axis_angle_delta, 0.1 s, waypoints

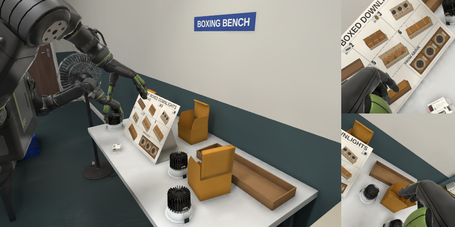R 422 -57 389, 0 0 -100, 100 0 0, 96, tips 15 -12 123, 21 106 124, 4 106 125, -13 107 122, -28 104 102. L 410 337 155, 0 0 -100, -99 14 0, 40, tips 15 -8 125, 15 -82 125, 6 -44 74, -10 -40 66, -22 -39 59. Base. Camera 300 -825 613, 32 88 -36, 93 -36 -3

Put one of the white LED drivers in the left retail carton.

right position: 0.0 -0.1 -0.1; rotation: 0.60 -0.80 -0.02 0.1
left position: -0.7 -3.1 -6.4; rotation: 0.01 0.04 -1.00 3.7; gripper: 3.7; thumb: 0.0 -0.3 -0.1; index: 0.0 0.2 0.0; middle: 0.0 0.0 0.1; ring: 0.0 0.0 0.0; little: 0.0 0.0 0.0
base: 0.0 0.0 0.0
